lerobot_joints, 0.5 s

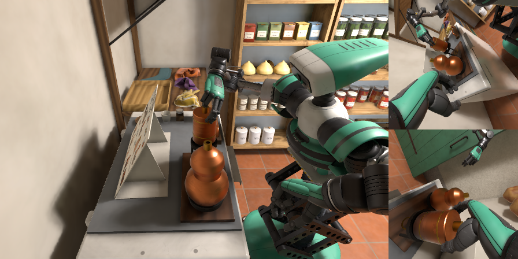R joints 97 45 -47 111 -84 83 145, 484 -73 1117, 47 3 -88, -5 100 1, 81, tips 14 -1 125, 24 95 126, 6 95 125, -11 43 56, -22 41 51. L joints 75 107 -37 110 136 -79 -78, 402 384 1092, 42 5 -91, -13 99 0, 22, tips 15 -28 124, 24 -65 125, 7 -65 125, -10 -40 66, -21 -39 60. Torso joints 179. Base. Camera 654 693 1564, -13 -82 -55, -99 16 0
{"right_j1.pos": 96.6, "right_j2.pos": 44.6, "right_j3.pos": -47.1, "right_j4.pos": 111.3, "right_j5.pos": -83.8, "right_j6.pos": 82.5, "right_j7.pos": 145.2, "right_grip.pos": 85, "right_thumb_x.pos": 14.0, "right_thumb_y.pos": -1.4, "right_thumb_z.pos": 124.7, "right_index_x.pos": 23.9, "right_index_y.pos": 94.6, "right_index_z.pos": 125.6, "right_middle_x.pos": 5.8, "right_middle_y.pos": 95.4, "right_middle_z.pos": 125.5, "right_ring_x.pos": -10.5, "right_ring_y.pos": 42.7, "right_ring_z.pos": 56.1, "right_little_x.pos": -22.0, "right_little_y.pos": 41.4, "right_little_z.pos": 50.8, "left_j1.pos": 75.4, "left_j2.pos": 106.8, "left_j3.pos": -37.3, "left_j4.pos": 110.1, "left_j5.pos": 136.3, "left_j6.pos": -78.9, "left_j7.pos": -77.9, "left_grip.pos": 22, "left_thumb_x.pos": 14.9, "left_thumb_y.pos": -28.4, "left_thumb_z.pos": 124.2, "left_index_x.pos": 23.7, "left_index_y.pos": -65.0, "left_index_z.pos": 125.4, "left_middle_x.pos": 6.7, "left_middle_y.pos": -64.9, "left_middle_z.pos": 125.4, "left_ring_x.pos": -9.8, "left_ring_y.pos": -40.2, "left_ring_z.pos": 65.8, "left_little_x.pos": -21.0, "left_little_y.pos": -39.0, "left_little_z.pos": 59.6, "t1.pos": 179.4, "forward.pos": 0.0, "left.pos": 0.0, "turn_left.pos": 0.0}

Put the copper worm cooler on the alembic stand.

{"right_j1.pos": 96.7, "right_j2.pos": 44.1, "right_j3.pos": -47.4, "right_j4.pos": 110.8, "right_j5.pos": -84.1, "right_j6.pos": 82.5, "right_j7.pos": 145.1, "right_grip.pos": 70, "right_thumb_x.pos": 15.9, "right_thumb_y.pos": 36.6, "right_thumb_z.pos": 121.7, "right_index_x.pos": 22.0, "right_index_y.pos": 74.0, "right_index_z.pos": 125.8, "right_middle_x.pos": 5.9, "right_middle_y.pos": 75.7, "right_middle_z.pos": 124.2, "right_ring_x.pos": -10.7, "right_ring_y.pos": 42.9, "right_ring_z.pos": 55.9, "right_little_x.pos": -21.2, "right_little_y.pos": 40.6, "right_little_z.pos": 51.1, "left_j1.pos": 75.4, "left_j2.pos": 106.8, "left_j3.pos": -37.3, "left_j4.pos": 110.2, "left_j5.pos": 136.3, "left_j6.pos": -78.9, "left_j7.pos": -77.9, "left_grip.pos": 22, "left_thumb_x.pos": 14.7, "left_thumb_y.pos": -28.5, "left_thumb_z.pos": 124.2, "left_index_x.pos": 23.7, "left_index_y.pos": -64.8, "left_index_z.pos": 125.4, "left_middle_x.pos": 6.7, "left_middle_y.pos": -64.9, "left_middle_z.pos": 125.4, "left_ring_x.pos": -9.8, "left_ring_y.pos": -40.2, "left_ring_z.pos": 65.4, "left_little_x.pos": -21.1, "left_little_y.pos": -39.1, "left_little_z.pos": 59.1, "t1.pos": 179.5, "forward.pos": 0.0, "left.pos": 0.0, "turn_left.pos": 0.0}
